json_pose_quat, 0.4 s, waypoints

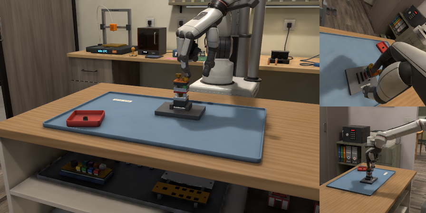R 632 71 138, 0 -1 -100, 79 -62 0, 26, tips 21 32 176, 21 99 177, 9 62 106, -14 57 94, -30 55 84. Base. Camera 1500 342 312, -87 -40 -30, -42 91 1
{"arm": {"position": [0.632, 0.071, 0.138], "rotation": [0.003, 0.899, 0.439, -0.001], "gripper": 0.026, "thumb": [0.021, 0.032, 0.176], "index": [0.021, 0.099, 0.177], "middle": [0.009, 0.062, 0.106], "ring": [-0.014, 0.057, 0.094], "little": [-0.030, 0.055, 0.084]}, "base": [0.000, 0.000, 0.000]}

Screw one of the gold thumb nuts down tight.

{"arm": {"position": [0.651, 0.085, 0.138], "rotation": [0.001, 0.898, 0.441, -0.002], "index": [0.022, 0.099, 0.177], "middle": [0.009, 0.062, 0.105], "ring": [-0.014, 0.057, 0.093]}}
